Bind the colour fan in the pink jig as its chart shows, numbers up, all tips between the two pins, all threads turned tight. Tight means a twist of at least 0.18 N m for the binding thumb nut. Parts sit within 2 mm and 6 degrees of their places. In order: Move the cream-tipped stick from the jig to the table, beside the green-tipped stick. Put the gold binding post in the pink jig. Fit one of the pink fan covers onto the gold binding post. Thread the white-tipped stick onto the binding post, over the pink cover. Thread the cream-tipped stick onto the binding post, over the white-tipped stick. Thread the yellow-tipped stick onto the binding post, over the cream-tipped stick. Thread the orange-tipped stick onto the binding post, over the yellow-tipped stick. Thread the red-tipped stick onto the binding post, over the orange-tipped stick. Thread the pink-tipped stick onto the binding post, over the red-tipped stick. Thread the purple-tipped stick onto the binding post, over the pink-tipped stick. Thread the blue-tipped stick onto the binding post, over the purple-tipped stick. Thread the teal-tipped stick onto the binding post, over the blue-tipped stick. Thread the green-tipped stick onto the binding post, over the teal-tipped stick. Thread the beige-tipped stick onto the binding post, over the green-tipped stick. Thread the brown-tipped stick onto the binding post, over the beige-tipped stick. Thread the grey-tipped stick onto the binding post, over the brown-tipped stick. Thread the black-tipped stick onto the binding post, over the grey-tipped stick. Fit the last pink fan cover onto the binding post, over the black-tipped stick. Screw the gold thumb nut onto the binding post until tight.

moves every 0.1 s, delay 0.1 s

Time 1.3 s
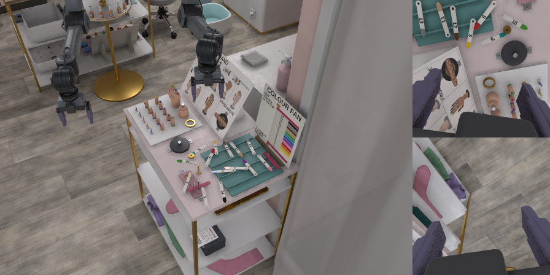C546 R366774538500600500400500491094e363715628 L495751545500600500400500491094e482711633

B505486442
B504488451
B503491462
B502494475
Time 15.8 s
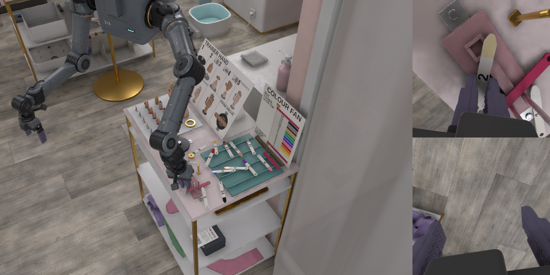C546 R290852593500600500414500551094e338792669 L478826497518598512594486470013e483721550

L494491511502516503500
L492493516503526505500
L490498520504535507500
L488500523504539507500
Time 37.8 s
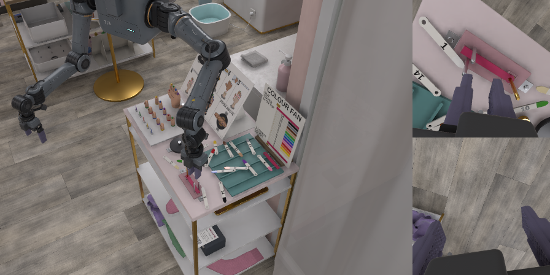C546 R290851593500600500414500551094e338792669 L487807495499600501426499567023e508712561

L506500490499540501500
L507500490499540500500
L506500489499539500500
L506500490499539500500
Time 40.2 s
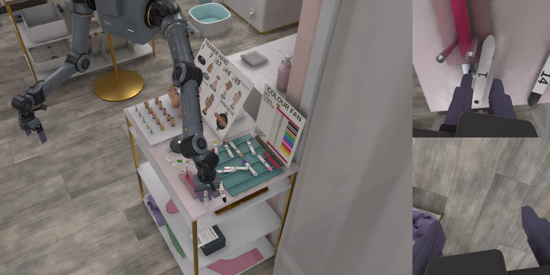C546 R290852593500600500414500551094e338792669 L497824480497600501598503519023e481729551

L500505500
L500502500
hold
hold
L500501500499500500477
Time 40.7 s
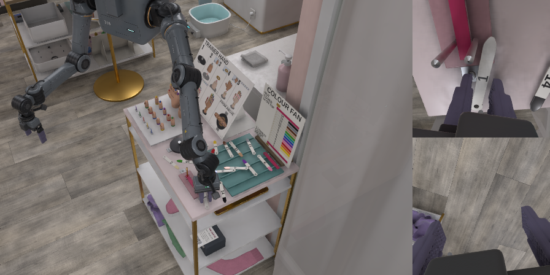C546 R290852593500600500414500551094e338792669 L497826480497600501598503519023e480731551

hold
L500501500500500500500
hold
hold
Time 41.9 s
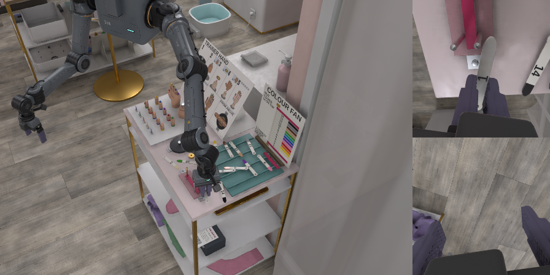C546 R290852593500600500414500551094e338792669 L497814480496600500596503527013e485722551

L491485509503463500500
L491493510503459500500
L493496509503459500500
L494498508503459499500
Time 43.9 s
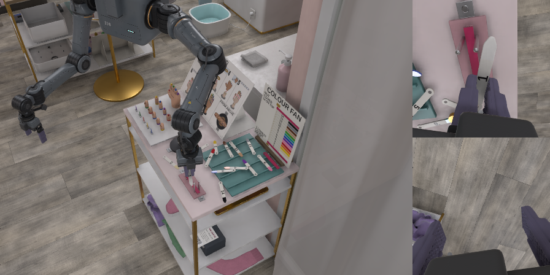C546 R290851593500600500414500551094e338793669 L481807498496600507403498475013e504715559

L497505504502481499500
L498503502500491499500
L499501500500497500500
L500499500
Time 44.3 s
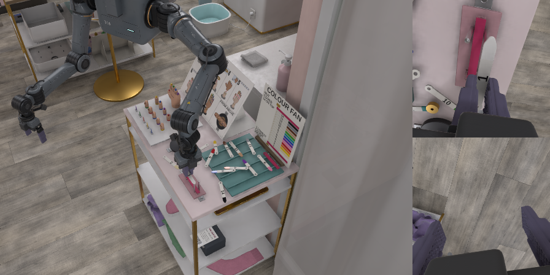C546 R290852593500600500414500551094e338792669 L480808500496600508412500452013e505715560

L500499500500500500500
L500500500
L501500500
L506501503
L510502505499501500500
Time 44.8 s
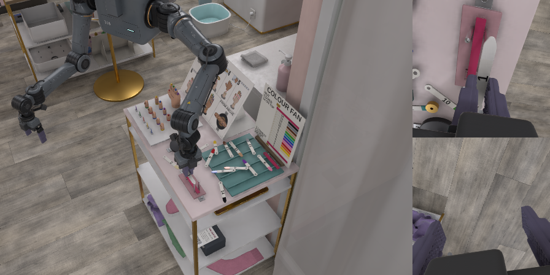C546 R290852593500600500414500551094e338792669 L480808500496600508412500452013e505715560

L508502504
L503503502500500500500
L500504500
L499506499
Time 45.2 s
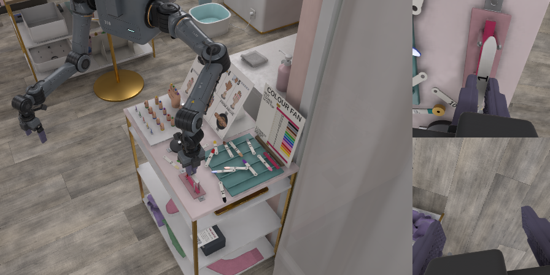C546 R290852593500600500414500551094e338792669 L483809501496600507412500452013e508716561

L500510500
L500513500
L500514500
L500516500
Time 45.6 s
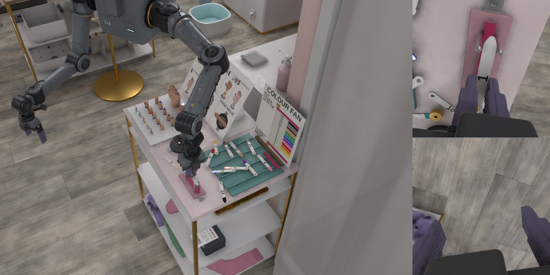C546 R290851593500600500414500551094e338792669 L483813501495600508412500452013e507717561

L499516501
L500514500
L501513499
L500512500500500500511
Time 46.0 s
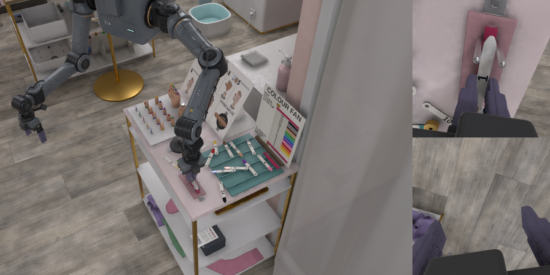C546 R290852593500600500414500551094e338792669 L483820501496600507412500452013e505720560

L499508500
hold
hold
hold
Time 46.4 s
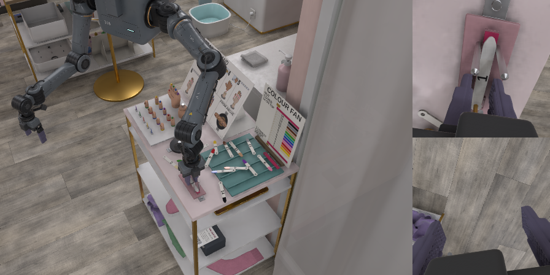C546 R290852593500600500414500551094e338792669 L483823501496600507412500452024e504721559

hold
L500487500
L500474500500501500500
L500463501500505500500e509481505
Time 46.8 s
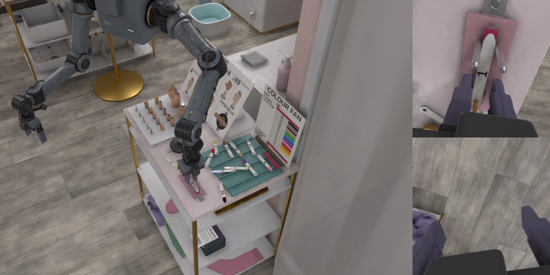C546 R290851593500600500414500551094e338792669 L482819501496600507412500452024e505721560

L499459502500512501500e509481505
L497470505499525502500
L495485507498536502500
L494494508498540502500
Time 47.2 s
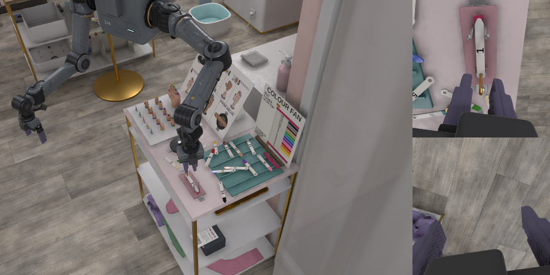C546 R290852593500600500414500551094e338792669 L482805502496600507402497479024e509714562

L494498508498541502500
L494500508499542502500
L494502507499542502500
L493502507498541503500e504496503
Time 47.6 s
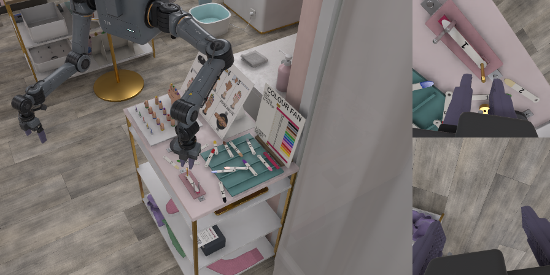C546 R290852593500600500414500551094e338792669 L479804506497600506410494542024e511713564

L494502508498541503500e504495503
L495502508498542502500
L495503508498542502500
L494503508499541502500
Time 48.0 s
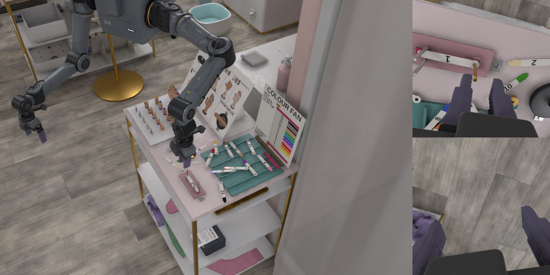C546 R290852593500600500414500551094e338792669 L476805509497600505454494588024e513712565

L494502508499541502500
L494502507498542502500
L494503507498542501500
Re500501500 L494503508498541501500e501497501
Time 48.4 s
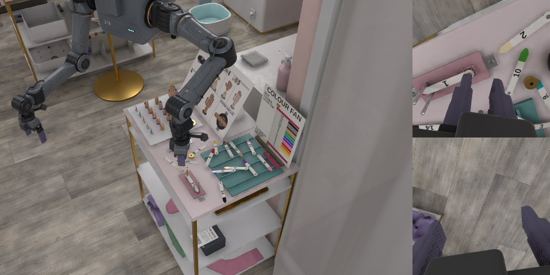C546 R290852593500600500414500551094e338792669 L474806513497600505517496598024e514712566

L494502508499541502500e501496501
L494502507499541502500e501498501
L494502507498541501500e500498501
L494502508498542501500
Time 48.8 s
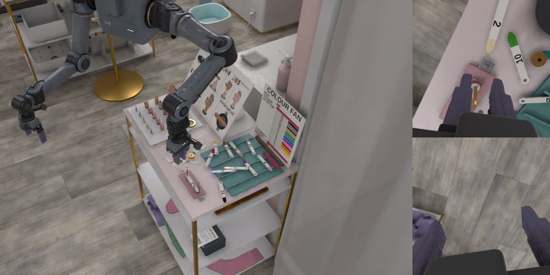C546 R290852593500600500414500551094e338792669 L471807516498600504572499569024e514711566

L494502508499542502500
L495503508499541501500
L495503507499541501500
L494503507499542501500
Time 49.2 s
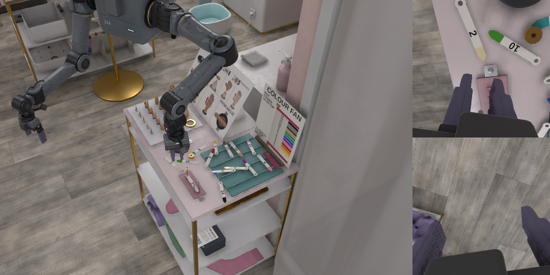C546 R290852593500600500414500551094e338792669 L468808520498600503599501511024e515711567

L494502508499542501500
L494502508499541501500
L494503508499542501500e499496500
L494503507499542501500
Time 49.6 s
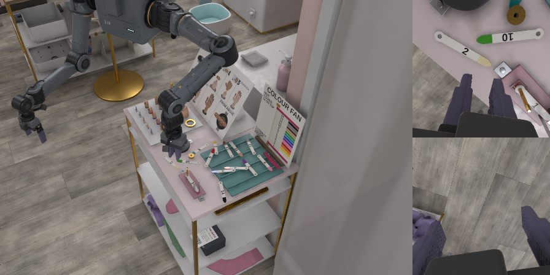C546 R290852593500600500414500551094e338792669 L465810523499600502586502449024e515711567

L494502507499541501500
L495502508499541500500
L494502508499542500500
L494503507500542500500
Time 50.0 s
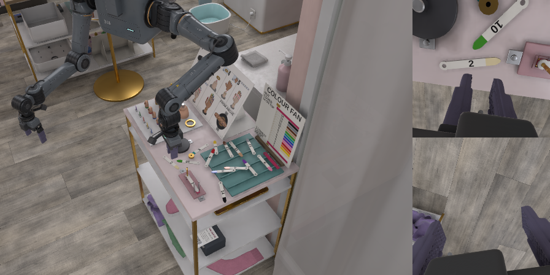C546 R290852593500600500414500551094e338791669 L463811526499600501538501407024e515710567

L494504507500542500500
L494505508499541500500
L495505508499539501500
L497503504500524500500
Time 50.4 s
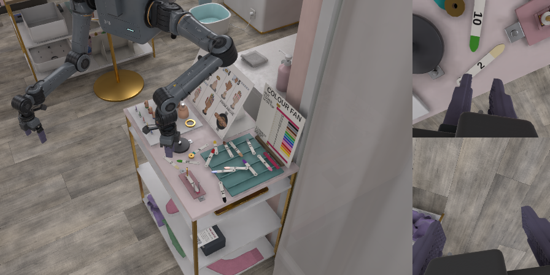C546 R290851593500600500414500551094e338791669 L460813530500600500475500403024e514710566

hold
hold
hold
L498506504500516500500
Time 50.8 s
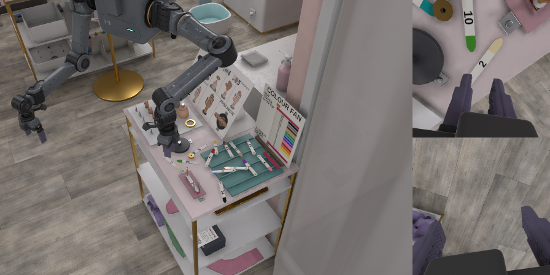C546 R290851593500600500414500551094e338791669 L460813530500600500462501408024e514710566

L495512506500531500500e500507498
L496516505500526500500
L498516503500515500500
L499509501500507500500
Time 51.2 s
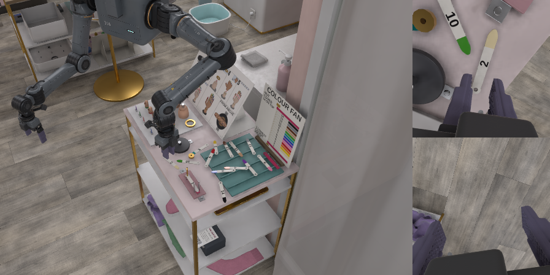C546 R290851593500600500414500551094e338793669 L458819532501600500433501426024e513713565

L500503500
hold
L500500500
L500501500
L500507499
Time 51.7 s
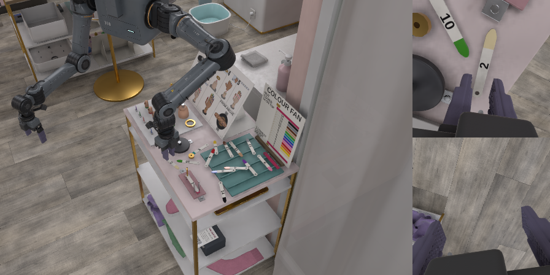C546 R290852593500600500414500551094e338793669 L458820532500600500430501429024e512713564

L500513499
L500515500500501501500
L501513500
L501509500
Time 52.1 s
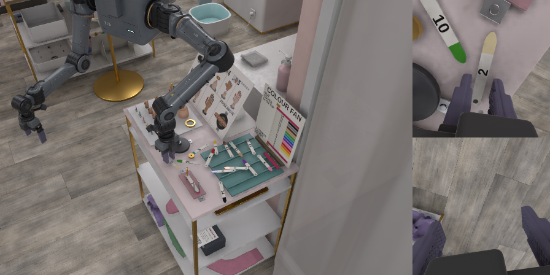C546 R290851593500600500414500551094e338793669 L458826532500600500429500429024e511715563

L500505499
hold
hold
L500500501500500500476
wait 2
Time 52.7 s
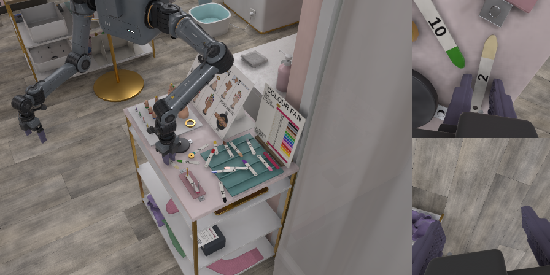C546 R290852593500600500414500551094e338793669 L458828532500600500429500429024e510716563

hold
hold
hold
hold
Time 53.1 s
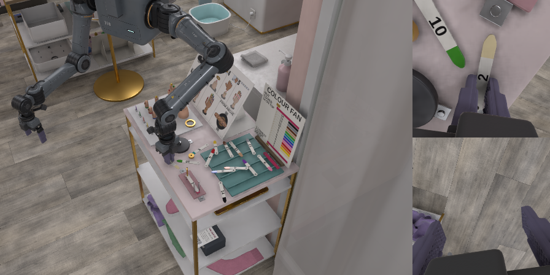C546 R290852593500600500414500551094e338793669 L458828532500600500429500429013e510716563

hold
L501488500
L501475500500499500500
L501465498500493500500
L501462497500485499500
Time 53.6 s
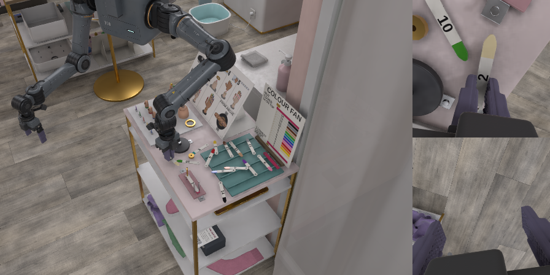C546 R290852593500600500414500551094e338793669 L459820532499600500431500428013e513714565

L503472494500473499500
L505484493500463500500e502495503
L505492493500460500500
L505496492500459500500
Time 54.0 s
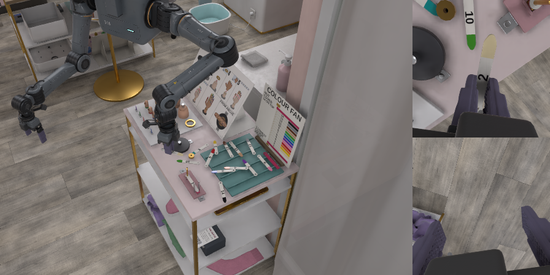C546 R290851593500600500414500551094e338792669 L460809530500600500470500405013e516711567

L505498492500459500500
L505498492500459500500
L505499492500459500500
L505499492500459500500
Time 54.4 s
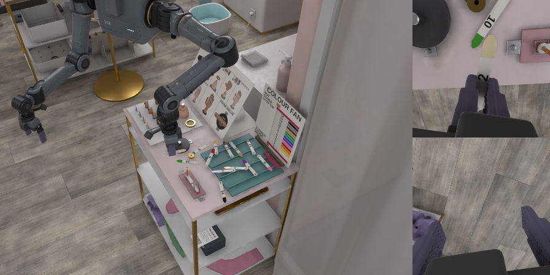C546 R290852593500600500414500551094e338791669 L462808526500600500533500406013e516712567

L505499493500458500500
Re500501500 L505499492500458500500e499498499
L505500492500459500500e499497499
L504499492500459499500
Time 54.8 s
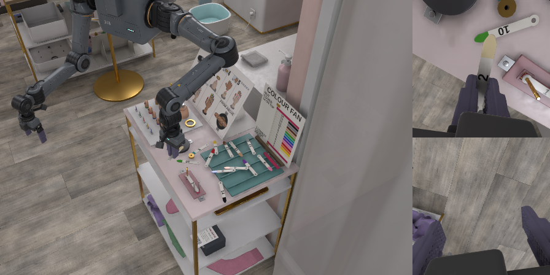C546 R290852593500600500414500551094e338792669 L465808523500600500583500444013e516712567

L505499493500459499500
L505500493500459500500
L505500492500459500500
L505499492500459500500
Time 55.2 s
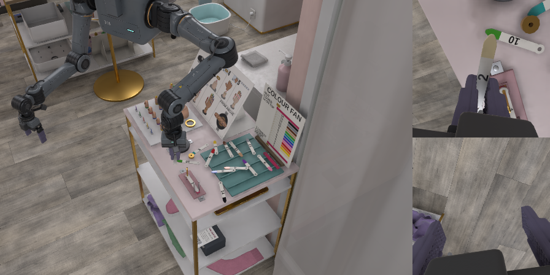C546 R290852593500600500414500551094e338792669 L467808519500600500600500505013e515712567

L505499492499459500500
L505500493500459500500
L505500492500459500500e498499498
L505500492500458500500e498498499
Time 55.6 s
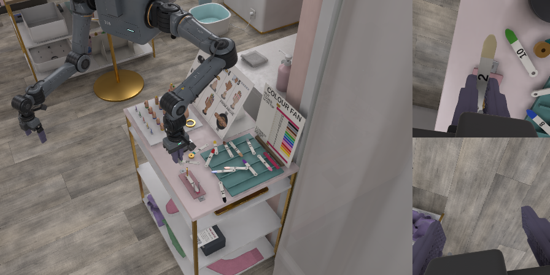C546 R290852593500600500414500551094e338792669 L469807516500600500577500564013e515713567

L505499492500458500500e499498498
L505499493500459500500
L505499492500459500500
L505500493500459500500
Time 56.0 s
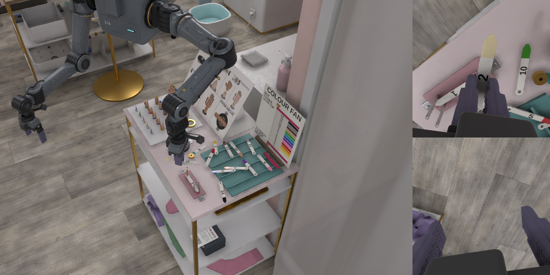C546 R290852593500600500414500551094e338792669 L472807512500600500523500597013e514713566

L504499492500459500500
L505500492500459500500
L505500492500459500500
L505500493500459500500
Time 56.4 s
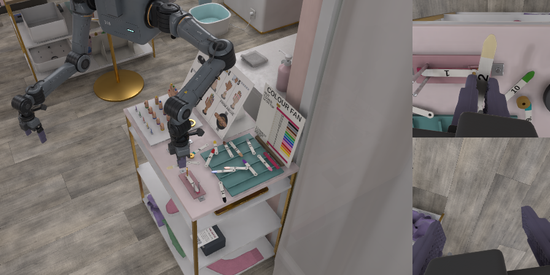C546 R290852593500600500414500551094e338792669 L474807509500600500460500592013e514714565

L505499493500459500500
L505499492500459500500e497499496
L504499492500459500500e496498496
L505499492500458500500
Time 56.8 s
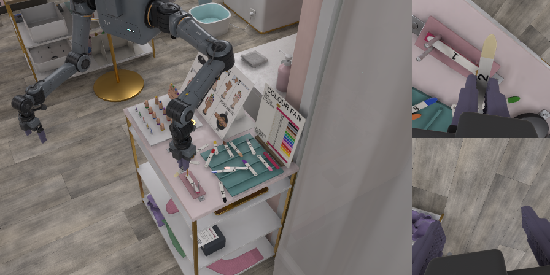C546 R290852593500600500414500551094e338792669 L476807505500600500413500550013e512715565

L506500493500458500500
L505500493500462500500
L502500495500477500500
hold
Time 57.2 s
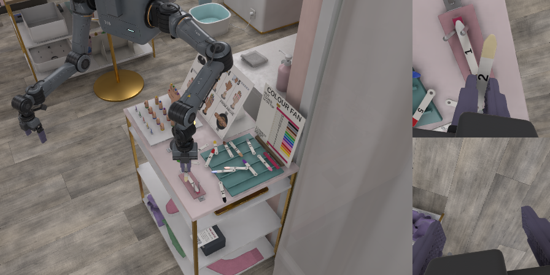C546 R290852593500600500414500551094e338792669 L478807502500600500400500494013e511715564

L500500500500499500500
hold
L501500500500497500500
L502500497500484500500
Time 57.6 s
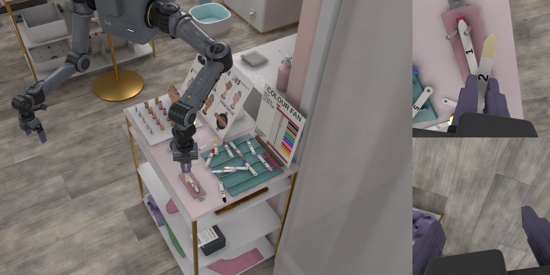C546 R290852593500600500414500551094e338792669 L478807502500600500400500490013e511716563

L503502494500471500500
L503505495500473500500
L503506497500482500500
L502504498500491500500
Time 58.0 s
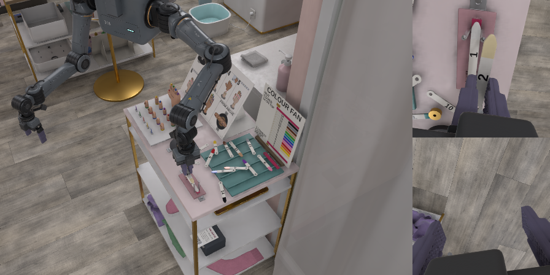C546 R290851593500600500414500551094e338792669 L479808500500600500410500456013e510717563

hold
L499500500
hold
L501500501
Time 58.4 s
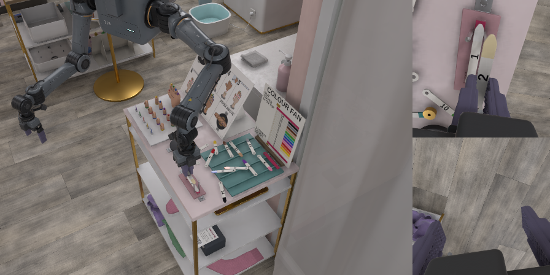C546 R290852593500600500414500551094e338792669 L480809500500600500413500452013e509717562

L506501503
L510502505
L508502504
L502503501
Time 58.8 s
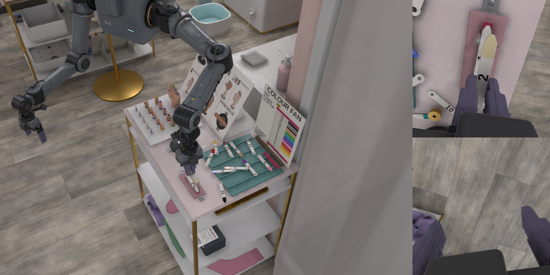C546 R290852593500600500414500551094e338792669 L482809501500600500413500452013e511717564

L499504499
L500506500
L501509501
L500512500
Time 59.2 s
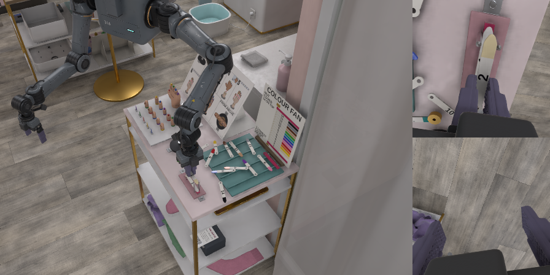C546 R290851593500600500414500551094e338792669 L483812501500600500412500452013e511718564

L499513500
L500513500e497500498
L501513500
L500513500
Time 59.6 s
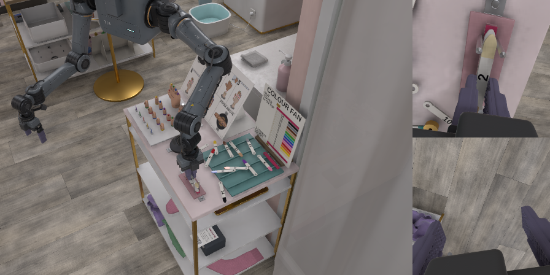C546 R290851593500600500414500551094e338792669 L483817502500600500412500452013e510719563

L500513500
L500512500500500500511
L499507500
L500502500
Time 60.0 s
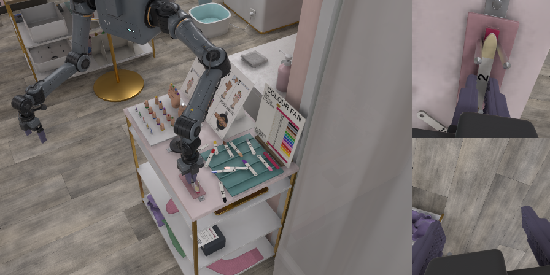C546 R290852593500600500414500551094e338792669 L482823502500600500412500452013e508721562

hold
hold
hold
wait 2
L500488500
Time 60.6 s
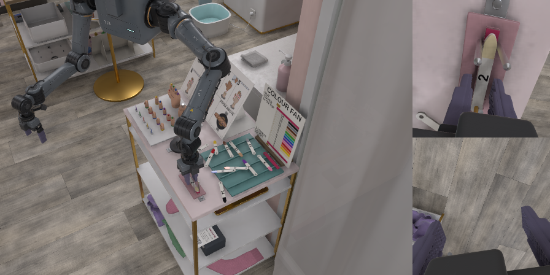C546 R290852593500600500414500551094e338792669 L482823502500600500412500452024e508721562

L500475500500502500500
L502466503499507500500
L504463507499514499500
L507475512499526499500
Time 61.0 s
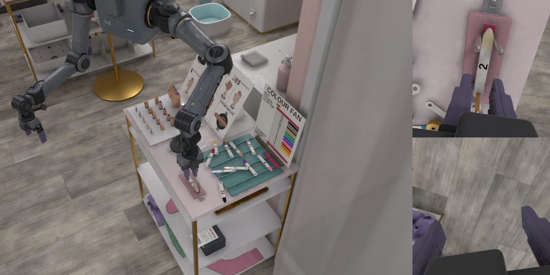C546 R290851593500600500414500551094e338792669 L483813502500600499410499456024e512718564

L508490516499535498500
L510499518499539498500
L510503518500540498500
L510504518499539497500
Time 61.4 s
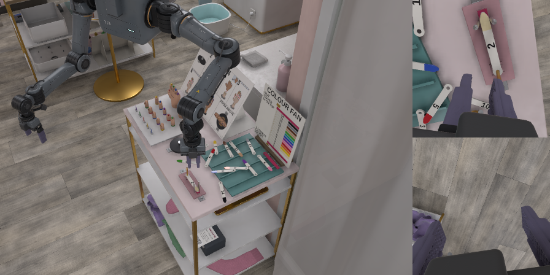C546 R290852593500600500414500551094e338792669 L486806509501600497400502504024e520715571

L510504518499539497500
L510504518500539497500
L510504517500539496500
L510503517499539496500
